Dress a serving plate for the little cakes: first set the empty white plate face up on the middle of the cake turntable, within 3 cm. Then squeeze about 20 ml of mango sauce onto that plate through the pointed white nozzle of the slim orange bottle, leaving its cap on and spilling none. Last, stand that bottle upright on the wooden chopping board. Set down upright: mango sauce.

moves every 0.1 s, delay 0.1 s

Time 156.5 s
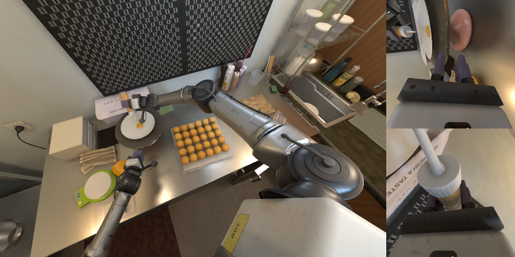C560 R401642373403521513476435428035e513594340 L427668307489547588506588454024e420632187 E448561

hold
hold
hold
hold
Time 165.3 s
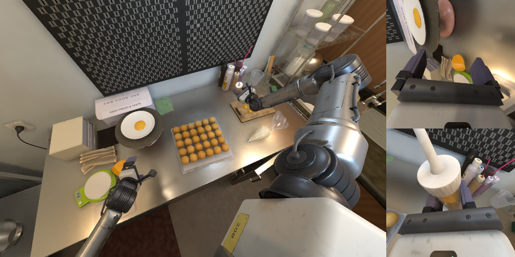C560 R572648409454518587577459549036e616568336 L431657286485567573514574435094e410623176 E448561

R556508511490511508500
R554511511490511509500
R552514510491511509500
R548518509493510508500
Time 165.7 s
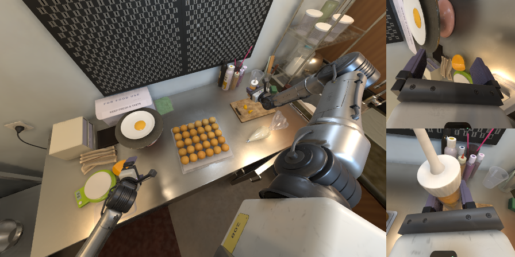C560 R599652414467527591589478539036e617568335 L431657286485567573514574435094e410623176 E448561

R544523509494509508500
R539528508496508508500
R534532506497508507500
R530535505498507506500e484544504
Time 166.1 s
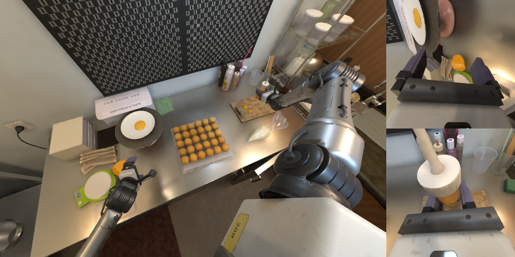C560 R617662417475530592595492529036e614580337 L431657286485567573514574435094e410623176 E448561

R526535505499506505500
R516526505500504504500
R511518501500503503500
R506509501
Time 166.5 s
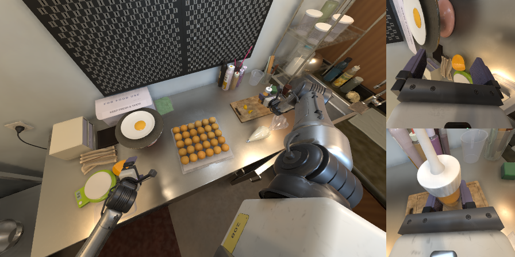C560 R626674419479530593597499523036e608594337 L431657286485567573514574435094e410623176 E448561

R502503500500501500500
R500500500
hold
R499501500
